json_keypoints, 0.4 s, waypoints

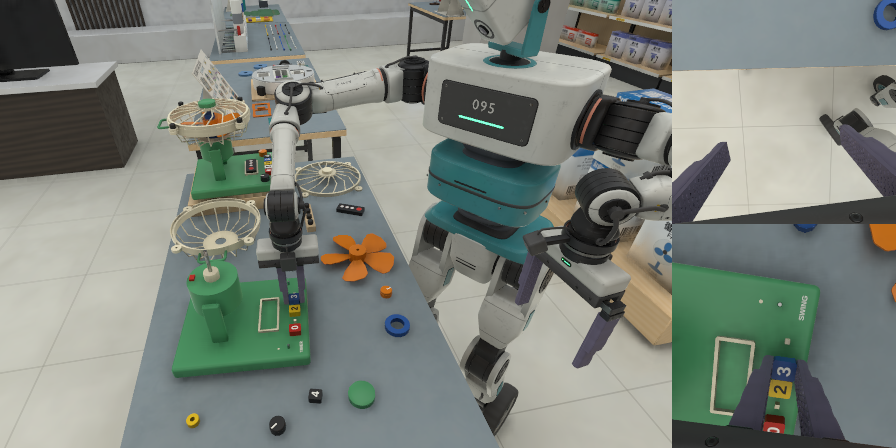R 524 -201 62, -1 0 -100, -77 63 0, 25. L 350 285 207, 0 0 -100, -46 -89 0, 128. Base. Camera 916 352 756, -57 -58 -59, -70 71 -2
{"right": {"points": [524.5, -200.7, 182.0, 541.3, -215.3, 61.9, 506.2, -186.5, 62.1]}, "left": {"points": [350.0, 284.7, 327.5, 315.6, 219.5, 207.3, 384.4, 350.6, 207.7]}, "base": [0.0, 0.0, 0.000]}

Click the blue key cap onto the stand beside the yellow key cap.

{"right": {"points": [523.9, -200.8, 165.7, 531.1, -207.2, 45.7, 515.7, -194.5, 45.7]}, "left": {"points": [349.8, 284.7, 327.6, 315.3, 219.5, 207.4, 384.1, 350.6, 207.8]}, "base": [-0.2, 0.0, 0.000]}
